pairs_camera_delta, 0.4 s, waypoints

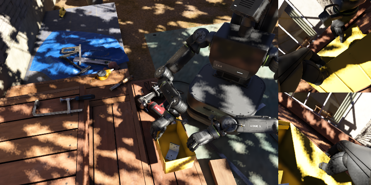R 89 232 1037, -17 88 44, -85 9 -51, 0, tips 14 36 103, 18 47 105, 3 42 105, -11 39 101, -23 41 92. L 247 254 990, -36 73 59, 88 5 47, 0, tips 12 -35 102, 18 -44 104, 5 -46 103, -10 -48 103, -23 -53 92. Camera 1135, -6 -68 -73

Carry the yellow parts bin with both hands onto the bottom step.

R: position x=+20 y=+59 z=+52 rotation rx=+0.3 ry=+0.3 rz=+1.2 thumb thumb_x=+0 thumb_y=+32 thumb_z=-21 index index_x=-2 index_y=-24 index_z=-14 middle middle_x=+2 middle_y=-12 middle_z=-8 ring ring_x=+2 ring_y=-7 ring_z=-4 little little_x=+0 little_y=+0 little_z=+0 | L: position x=+19 y=+61 z=+49 rotation rx=-0.1 ry=+0.2 rz=+0.8 thumb thumb_x=+10 thumb_y=-31 thumb_z=-21 index index_x=-1 index_y=+18 index_z=-10 middle middle_x=+0 middle_y=+8 middle_z=-5 ring ring_x=+1 ring_y=+7 ring_z=-3 little little_x=-1 little_y=+5 little_z=-1
